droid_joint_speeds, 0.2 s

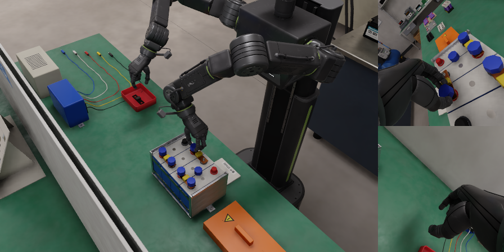R joints 115 76 -122 129 -124 59 -117, 467 -285 217, 0 0 -100, 100 1 0, 22, tips 12 15 105, 13 63 105, 5 36 62, -8 34 55, -18 33 50. L joints 116 -9 -140 87 121 -80 169, 462 49 157, 1 0 -100, 13 -99 0, 23, tips 13 -20 104, 20 -55 106, 5 -55 106, -8 -34 55, -18 -33 50. Torso joints 710. Base. Camera 959 684 1055, -42 -57 -71, -80 60 0

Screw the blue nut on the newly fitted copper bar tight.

[0.00, 0.00, 0.00, 0.00, 0.00, 0.00, 0.00, 0.72, 0.000, 0.000, 0.000, 0.000, 0.000, 0.000, 0.000, 0.000, 0.000, 0.000, 0.000, 0.000, 0.000, 0.000, 0.000, 0.02, 0.00, 0.01, 0.07, -0.09, 0.03, -0.06, 0.93, 0.004, -0.043, -0.011, -0.003, 0.016, -0.005, 0.000, 0.019, -0.007, 0.000, 0.000, -0.012, -0.001, 0.000, -0.007, 0.001, 0.000, 0.000, 0.00]
